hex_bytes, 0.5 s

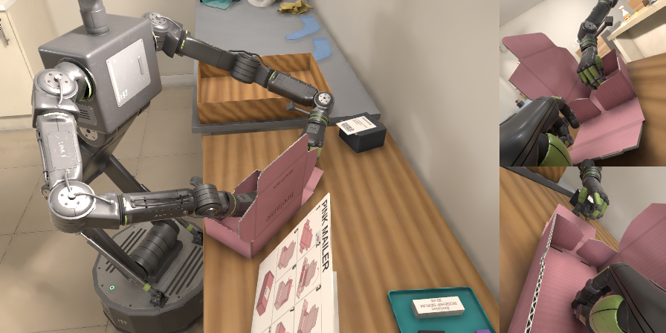R -13 843 815, 19 97 13, 80 -22 55, 0, tips 17 50 122, 23 54 126, 7 48 123, -13 51 122, -28 53 109. L 137 813 1013, -17 89 -42, 33 45 83, 28, tips 17 -18 106, 16 -78 108, 6 -44 74, -10 -41 66, -21 -39 60. Base. Camera 1639, -2 62 78, 100 3 0

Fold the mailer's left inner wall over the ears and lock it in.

800801801800800800FFF8008008008008008008008008008008008008008008008298559D256C7F280CB417FC80B80D800800800800800800800800800800800800800800804
